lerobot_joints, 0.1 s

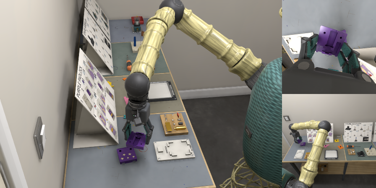R joints 126 21 66 103 -58 -75 2, 668 49 121, 0 0 -100, 93 -37 0, 70. Torso joints 479. Base. Camera 736 958 930, -7 -83 -56, -100 9 -1
{"j1.pos": 126.4, "j2.pos": 21.5, "j3.pos": 65.6, "j4.pos": 103.1, "j5.pos": -58.3, "j6.pos": -75.3, "j7.pos": 1.7, "grip.pos": 62, "t1.pos": 479.0, "forward.pos": 0.0, "left.pos": 0.0, "turn_left.pos": 0.0}

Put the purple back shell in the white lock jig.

{"j1.pos": 124.8, "j2.pos": 23.2, "j3.pos": 68.7, "j4.pos": 105.6, "j5.pos": -60.3, "j6.pos": -77.0, "j7.pos": -14.2, "grip.pos": 54, "t1.pos": 478.3, "forward.pos": 0.0, "left.pos": 0.0, "turn_left.pos": 0.0}
